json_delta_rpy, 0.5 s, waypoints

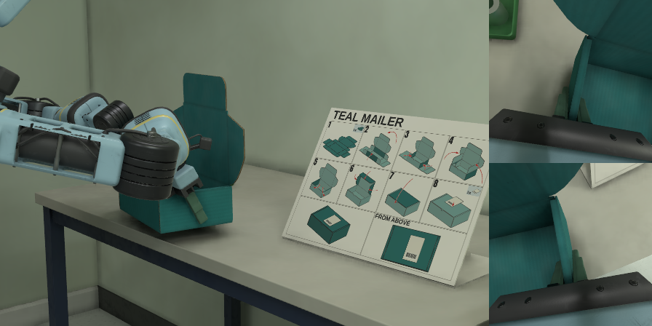R 576 -130 830, 47 -1 -88, 3 -100 2, 9. L 574 115 828, 48 1 -88, 2 -100 0, 9. Base. Camera -56 -1569 1235, 45 87 -18, 89 -46 -1

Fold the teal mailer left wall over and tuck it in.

{"right": {"position": {"x": -0.9, "y": 2.6, "z": 1.2}, "rotation": {"roll": 0.1, "pitch": -0.1, "yaw": 0.7}, "grip": 0.01}, "left": {"position": {"x": 0.9, "y": 0.2, "z": 0.5}, "rotation": {"roll": 0.0, "pitch": 0.0, "yaw": 0.7}, "grip": 0.00}, "base": {"forward": 33.9, "left": 68.4, "turn_left": -1.0}}
